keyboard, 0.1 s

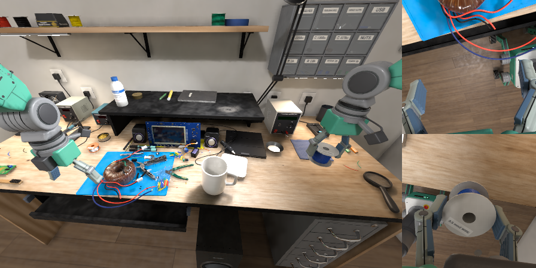R 370 321 344, -1 100 0, 99 1 -10, 62. L -369 373 290, 0 100 0, 100 0 -10, 116. Base. Camera 531, 0 59 81, 100 1 0

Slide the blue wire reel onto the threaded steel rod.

R> x10 B -1 27 0.3
